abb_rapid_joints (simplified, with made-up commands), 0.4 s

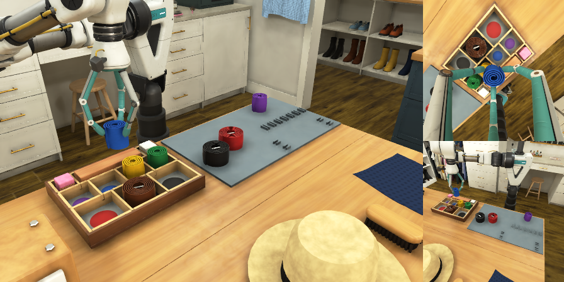R joints 110 93 -84 107 -90 114 13, 356 -504 164, 0 -9 -100, -100 1 0, 47, tips 0 -30 198, 26 15 199, -26 15 198. Torso joints 332. Base. Camera 937 -999 543, -47 73 -49, 84 54 -1
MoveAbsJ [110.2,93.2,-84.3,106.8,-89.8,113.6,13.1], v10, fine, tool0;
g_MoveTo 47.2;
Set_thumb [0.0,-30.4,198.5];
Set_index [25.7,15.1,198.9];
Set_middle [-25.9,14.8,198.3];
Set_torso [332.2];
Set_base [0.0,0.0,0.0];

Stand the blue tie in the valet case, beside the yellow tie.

MoveAbsJ [104.6,98.5,-87.5,105.4,-94.0,104.7,6.2], v200, fine, tool0;
g_MoveTo 32.6;
Set_thumb [0.0,-22.6,196.6];
Set_index [14.7,6.1,195.9];
Set_middle [-14.9,9.7,196.3];
Set_base [0.0,-0.2,0.0];
